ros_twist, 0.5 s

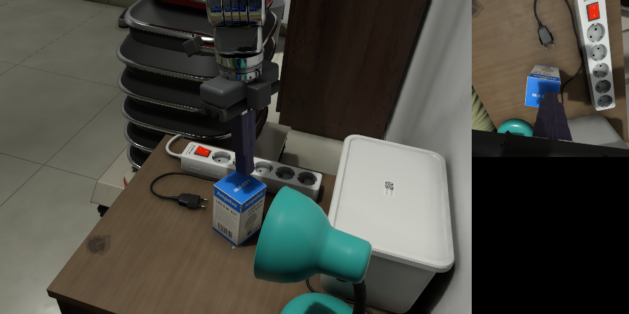R 551 284 139, 6 13 -99, -91 41 -1, 0. Camera 1091 414 611, -75 -20 -63, -31 95 6

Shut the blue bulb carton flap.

twist: {linear: {x: -0.029, y: -0.065, z: 0.128}, angular: {x: 0.00, y: 0.01, z: 0.00}}
gripper: {position: 0.061}
